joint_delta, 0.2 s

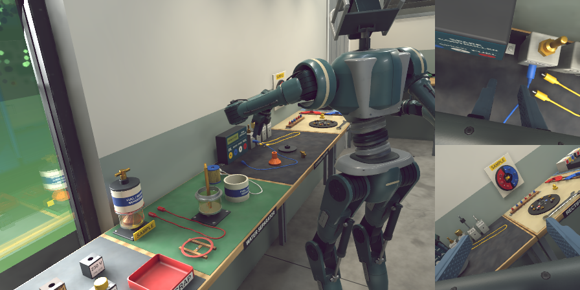R joints -50 -1 46 139 110 -46 125, 279 -341 188, 96 26 -7, 22 -91 -34, 110. L joints 62 43 -72 104 -130 93 -89, 503 224 97, 29 19 -94, 56 -83 0, 32. Torso joints 465. Base. Camera -924 919 567, 90 -30 -31, -34 -93 -10

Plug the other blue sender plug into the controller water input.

L476603510608521494502500 B500500500
